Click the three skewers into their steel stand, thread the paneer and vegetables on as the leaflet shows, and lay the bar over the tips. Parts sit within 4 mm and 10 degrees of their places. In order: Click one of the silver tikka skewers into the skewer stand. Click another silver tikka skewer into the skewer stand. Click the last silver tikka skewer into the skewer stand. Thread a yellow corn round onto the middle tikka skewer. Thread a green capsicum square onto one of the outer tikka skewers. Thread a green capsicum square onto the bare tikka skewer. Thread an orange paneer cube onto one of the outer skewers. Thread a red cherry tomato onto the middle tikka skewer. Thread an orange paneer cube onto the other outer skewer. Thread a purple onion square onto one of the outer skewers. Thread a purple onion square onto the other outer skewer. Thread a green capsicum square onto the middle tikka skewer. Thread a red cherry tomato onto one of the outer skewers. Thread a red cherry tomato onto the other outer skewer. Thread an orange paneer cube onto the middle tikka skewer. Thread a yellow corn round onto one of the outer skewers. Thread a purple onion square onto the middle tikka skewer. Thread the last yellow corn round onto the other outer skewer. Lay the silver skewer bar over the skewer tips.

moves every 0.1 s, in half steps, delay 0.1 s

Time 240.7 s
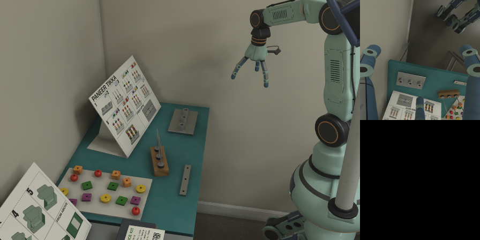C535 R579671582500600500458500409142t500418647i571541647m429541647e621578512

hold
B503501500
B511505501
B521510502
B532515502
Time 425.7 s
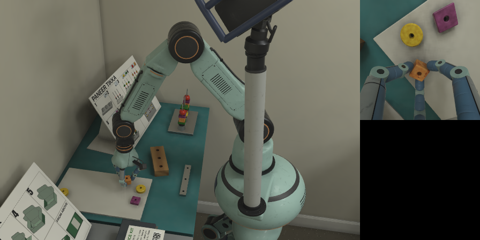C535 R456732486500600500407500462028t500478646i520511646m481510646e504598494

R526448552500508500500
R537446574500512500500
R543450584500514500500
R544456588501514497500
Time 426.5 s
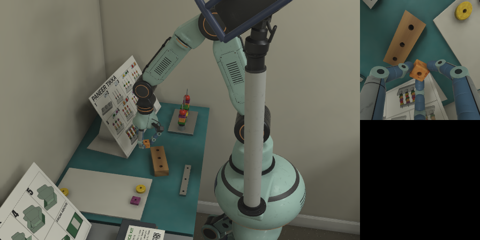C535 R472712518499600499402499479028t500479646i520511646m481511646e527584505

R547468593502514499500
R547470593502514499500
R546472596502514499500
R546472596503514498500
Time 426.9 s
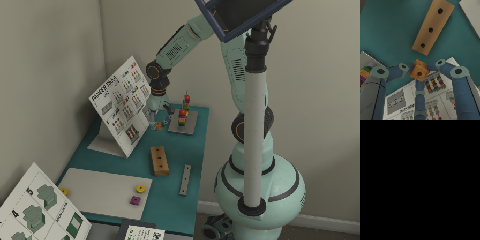C535 R483705539499600499401499489028t500479646i520511646m481511646e536580508

R549474597503514498500
R548476595502512499500
R546478596501512497500
R547480598501514497500
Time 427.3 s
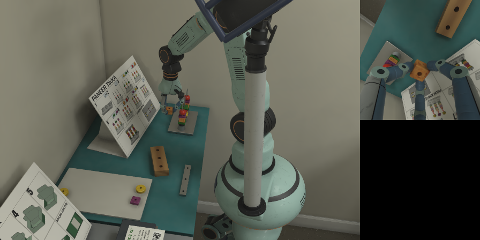C535 R493699560499600499400499499028t500479646i520511646m481511646e540580511

R547482598502514499500
R547486598502514499500
R545492590502514499500i487496495m511495495
R539498582502512499500
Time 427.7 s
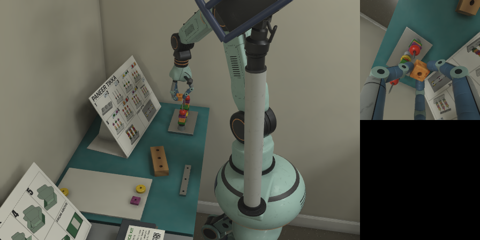C535 R504696581499600499401499510028t500479646i520511646m481511646e540581518

R527504558503508498500
R516508537
R508506516502502499500
hold
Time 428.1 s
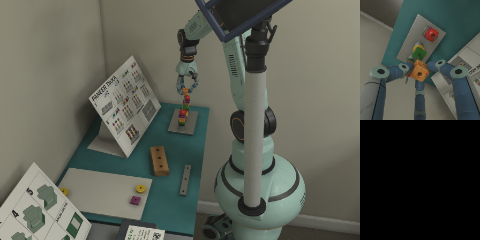C535 R509696592500600500401500515028t500479646i520511646m481511646e539584526

R500500500
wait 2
R500506500
R500512500
R498516501
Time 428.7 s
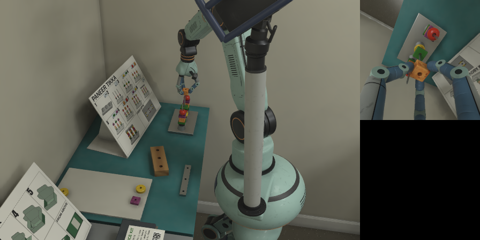C535 R509697592500600500401500515028t500479646i520511646m481511646e539584526

R498520501m513496495
R500534500
R500546500
R500552500
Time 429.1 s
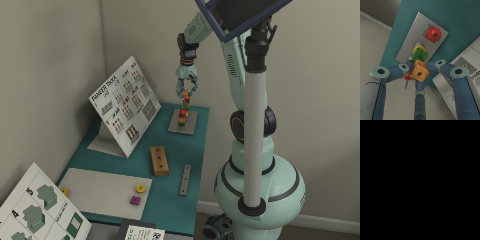C535 R509702592500600500401500515028t500480646i520512646m481511646e538586529

R500550500
R500534500
R500520500t500504498i490497496m510497496
Rt500502499i497499499m503499499
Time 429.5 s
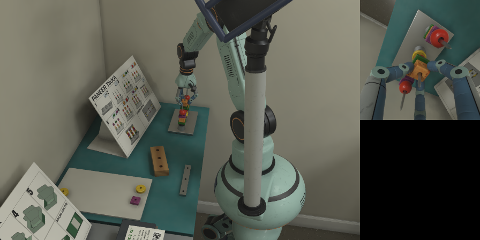C535 R509712592500600500401500515028t500480646i520512646m481511646e535589534

Rt500499500i501501500m499501500
Rt500497500i503502500m497502500
Rt500495500i504502500m496502500
Ri503502500m497502500
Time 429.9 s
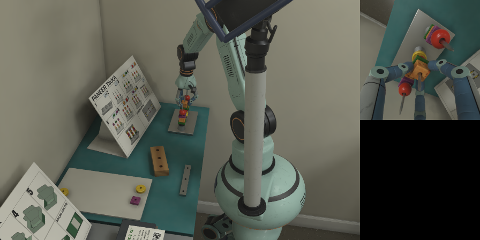C535 R509713592500600500401500515032t500478646i522513647m479512647e535590535

Rt500496500i501501500m497502500
hold
Rt500498501
hold
hold
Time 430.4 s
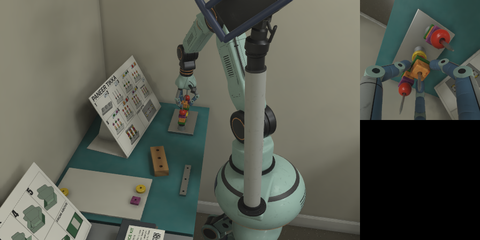C535 R509713592500600500401500515041t500472646i524514647m475514647e535590535

R500490500
R502476499
R501464497
R499460491
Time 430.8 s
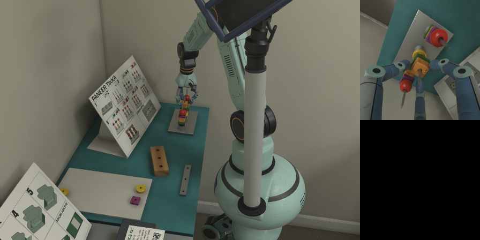C535 R509710592500600500401500515041t500472647i524514647m475515647e535589533

R493470474
R488484451t500498500i502501500m498501500
R479496428500498500500
R472502411498496501500t500498500
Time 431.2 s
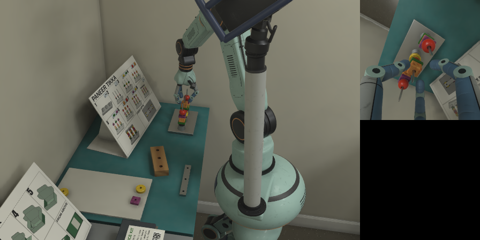C535 R507704584500600501401500515043t500471647i525515647m474515647e538585526

R465506404
R460510402
R457514404500498500500
R453514407498496501500
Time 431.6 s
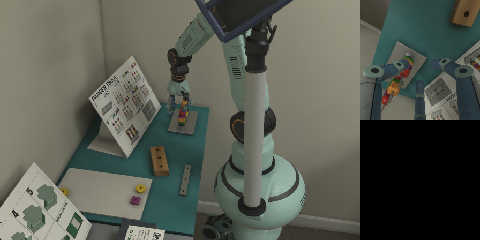C535 R499706563500600501401500513045t500470647i526515647m473516647e538581516

R449514407
R445516409498498501500
R443516413
R438518416498498501500
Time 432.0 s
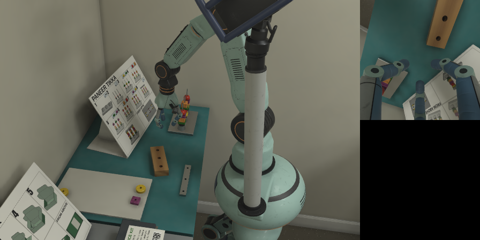C535 R488709543500600501401500511045t500470647i526515647m473516647e536581510

R434518418498496501500
R433518419
R431518420
R429518424497498502500
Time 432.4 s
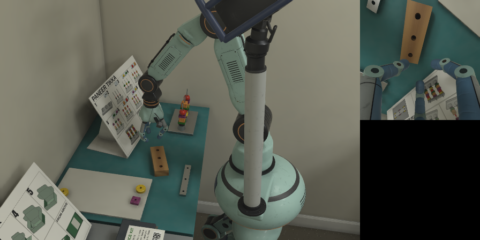C535 R474713525500600501400500510045t500470647i526515647m473516647e529583508

R424520425
R423520426498496501500
R420518430
R420518432498498501500
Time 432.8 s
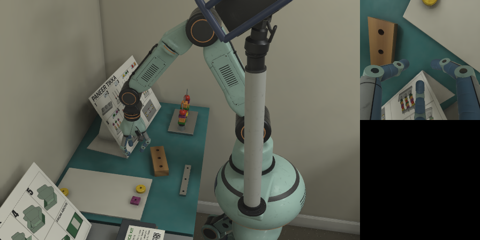C535 R458717509500600501400500507045t500470647i526515647m473516647e517588504

R417520436498498501500
R414520438498498501500
R412518439498498501500
R413518441498498501500
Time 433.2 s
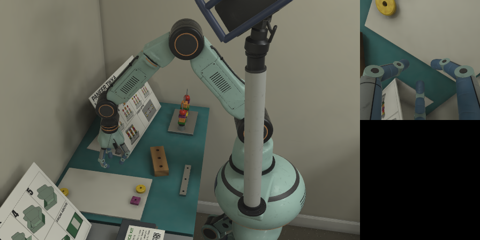C535 R439721495501600501400501506045t500470647i526515647m473516647e504597498

R410518443498496501500
R409518446
R409518449499498503500
R410516450499498503500
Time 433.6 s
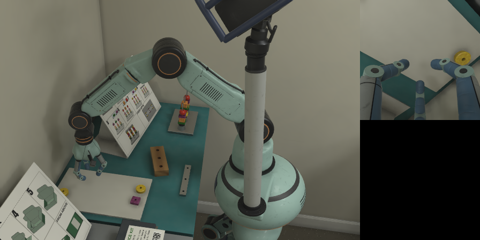C535 R420725482501600500400501504045t500470647i526515647m473516647e492610492

R416514456499498503500
R426512461
R449508471499498503500
R467504478
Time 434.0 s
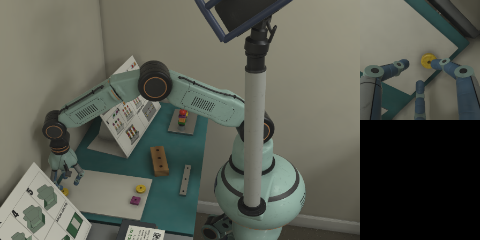C535 R403728473501600500400501503045t500470647i526515647m473516647e481627486

R484502489
R496502498500500500500
hold
hold
R498512501
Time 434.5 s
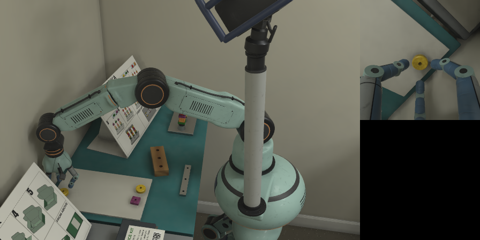C535 R400729471500600500400500502045t500470647i526515647m473516647e479632484

R497524502
R498532501
R500532500
R500526500
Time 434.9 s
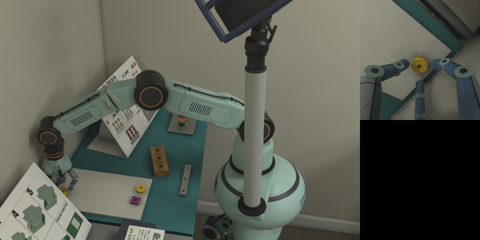C535 R399733471500600500400500502045t500470647i526515647m473516647e478635484

R500516500
hold
hold
R500500500t500506500i496497500m505497500
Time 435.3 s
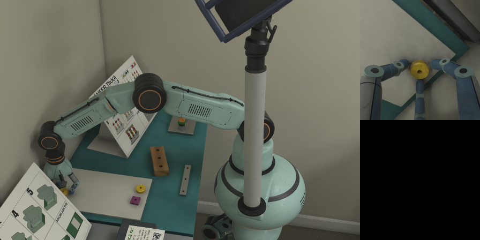C535 R399737471500600500400500502045t500470647i526515647m473516647e477637484

hold
Rt500506500i496497500
Rt500506500i495498500m505497500
Rt500506500i495498500m505497500
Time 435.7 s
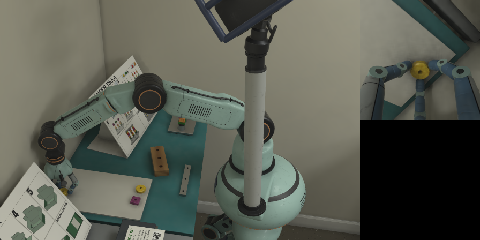C535 R399737471500600500400500502035t500476647i523513647m478513647e477637484

Rt500502499i498499499m502499499
Rt500504498i494496497m506496497
Rt500508496i490494495m510494495
Rt500509496i488493495m512493495
Rt500509496
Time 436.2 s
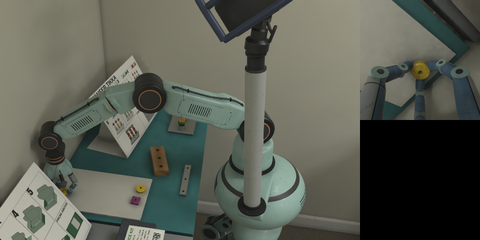C535 R399737471500600500400500502032t500477647i521512646m479512647e477637484

hold
Ri489494495
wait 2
R500496500
R500492500
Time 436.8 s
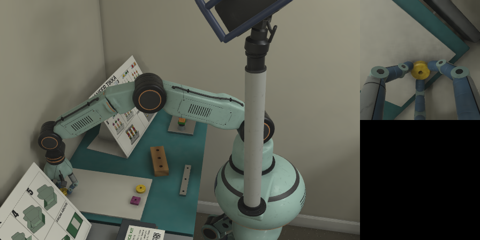C535 R399737471500600500400500502031t500478646i521512646m479512647e477637484

R500488500
R504484502
R514470515500498500500
R528458530500494500500
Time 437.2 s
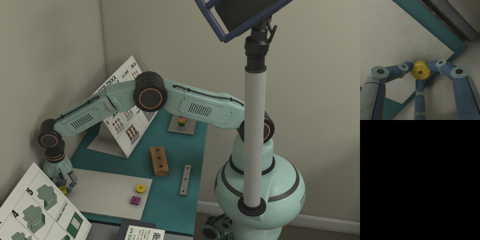C535 R400734471500600500400500502031t500478646i521512646m479512647e478635484

R549452547500488500500
R565454563500484500500
R574458572500482500500
R575464574501480497500
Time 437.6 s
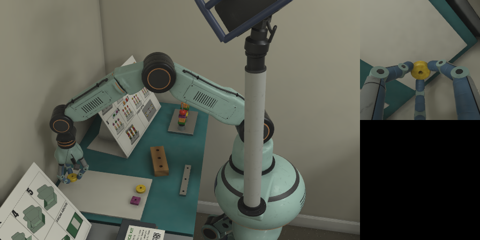C535 R410725481499600500400499494031t500478646i521512646m479512647e486619490

R576466575501480497500
R577468577502482499500
R577470577502482499500
R576474575501480497500
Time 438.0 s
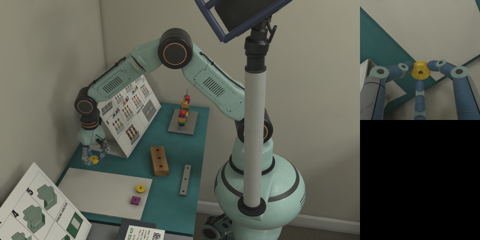C535 R426717498499600500402499479031t500478646i521512646m479512647e498603499

R576474575501480497500
R577474577501482497500
R579476578502482499500
R578478576502482499500
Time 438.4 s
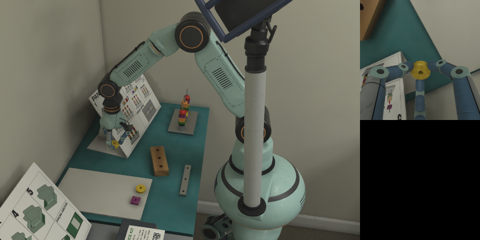C535 R443711514499600500406499465031t500478646i521512646m479512647e511593505

R577478577501480497500m512494494
R577478577501480497500
R577480577502482499500
R578480579502482499500
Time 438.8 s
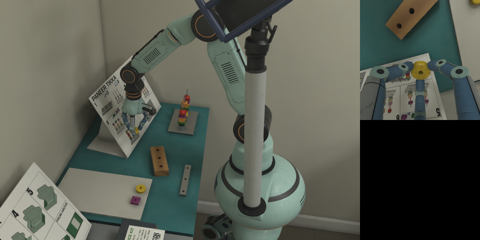C535 R461706531499600499412499452031t500478646i521512646m479512646e524586509

R578480579501482497500
R578482579501480497500
R578482579503480498500
R578484579503482498500
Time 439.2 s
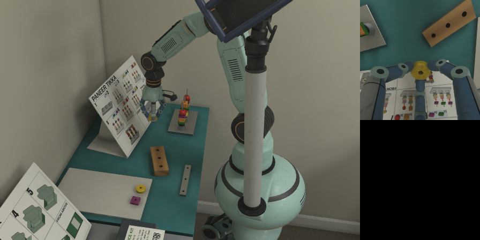C535 R478702548499600499420499440031t500478646i521512646m480512646e534582511

R579486580502482499500
R578486579502482499500
R573488575501482497500
R563494567501484497500
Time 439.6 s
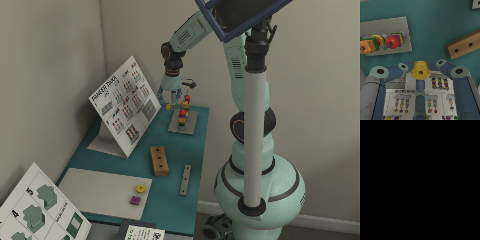C535 R496698565499600500430499429031t500478646i521512646m480512646e540580513

R547498548502488499500
R529500531502492499500
R513502518
hold
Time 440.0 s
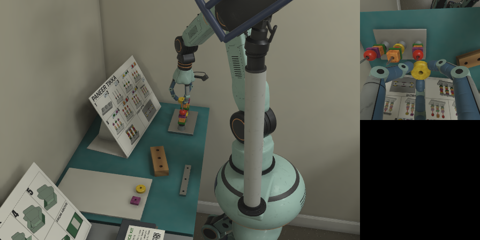C535 R507697576499600499437499422031t500478646i521512646m480512646e542580516

hold
R500498500502500499500
hold
R500500500
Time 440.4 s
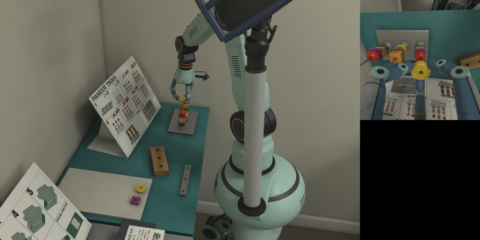C535 R507698576500600500437500422031t500478646i521512646m480512646e542581517

R500502500
R500506500i488495495m511494495
R500512500
R500516500
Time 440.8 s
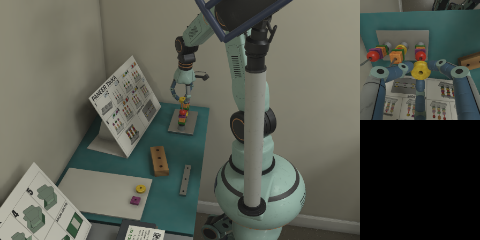C535 R507698576500600500437500422031t500478646i521512646m479512646e541581517

R500518500
R500524500
R500528500
R500530500
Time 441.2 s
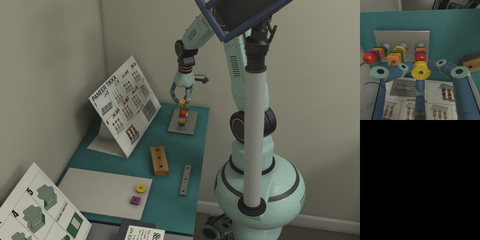C535 R507702576500600500437500422031t500478646i521512646m479513646e540582519

R500530500
R500520500
R500512500t500505498i491496496m509495497
Rt500502499i497499499m503498499
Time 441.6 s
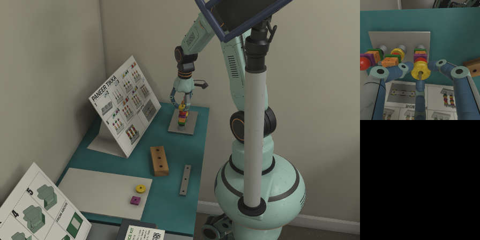C535 R507708576500600500437500422031t500478646i521512646m479513646e538583522

Rt500499500i501501500m499501500
Rt500497500i503502500m497502500
Rt500495500i504502500m496502500
Rt500493500i505503500m495503500
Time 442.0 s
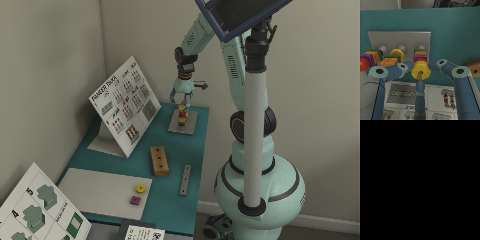C535 R507709576500600500437500422035t500477646i523513646m477514647e537584523

Ri503502500m497501500
Ri501501500
hold
hold
R500488500
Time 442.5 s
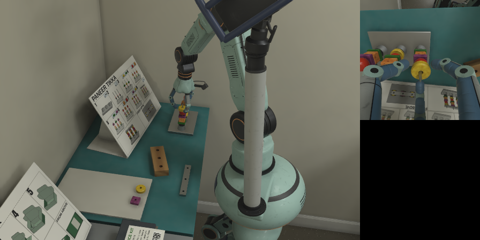C535 R507709576500600500437500422045t500470646i526515646m473515647e537584523

R501476494
R503476479
R505482459t500498500i501501500m499501500
R502494432
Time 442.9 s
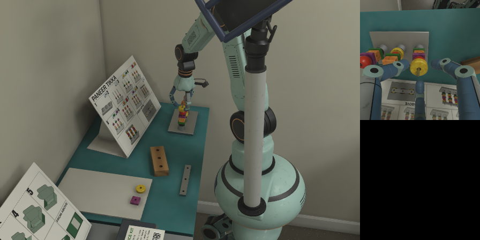C535 R507705575500600500437500422045t500470646i526515646m473515647e539582519

R497504409500502500500
R492512397i501500500
R485518394497502499500
R478522393
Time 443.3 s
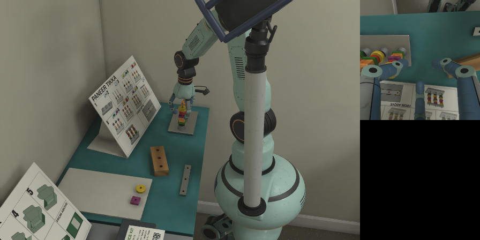C535 R507705556500600501436501423048t500468646i527516647m472516647e544578509

R473524397
R467524398498502501500
R462526399
R459526401
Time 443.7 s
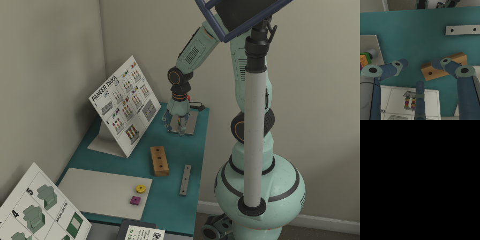C535 R501710533500600501435501424049t500468646i528516647m472516647e545577504

R455526403497502502500
R454526404
R450526406
R447526404498502501500
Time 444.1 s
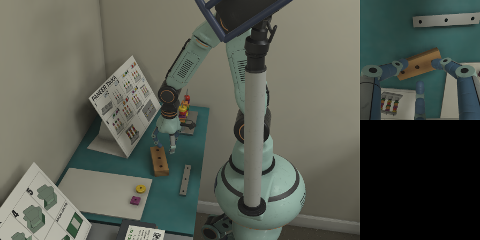C535 R492716512500600501434501424049t500468646i528516647m472516647e538579502

R445526405
R444526407
R443526406496502500500
R445526405
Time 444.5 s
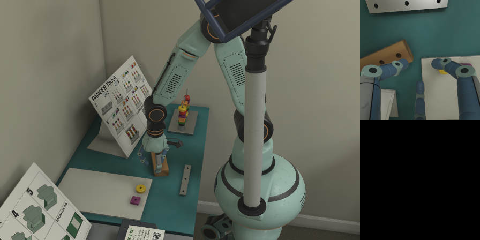C535 R480721491500600502434501425049t500468646i528516647m472516647e525584497

R447524408
R455520417
R464516431498502501500
R477510453
